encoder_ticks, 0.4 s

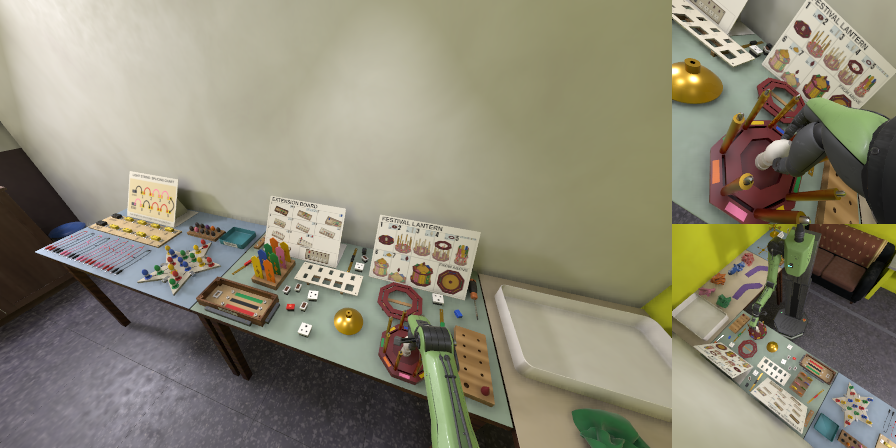R joints 9 5 90 -63 8, 543 -196 873, 0 0 -100, 99 -12 0, 17, tips 14 25 124, 15 69 126, 7 45 69, -10 42 62. Torso joints 837. Base. Camera 137 8 1609, 81 8 -58, 10 -99 0
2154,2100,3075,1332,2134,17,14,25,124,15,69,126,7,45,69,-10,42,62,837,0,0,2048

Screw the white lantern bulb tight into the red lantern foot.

2154,2100,3075,1331,2135,19,2,24,123,26,69,125,7,45,69,-10,42,62,837,0,0,2048
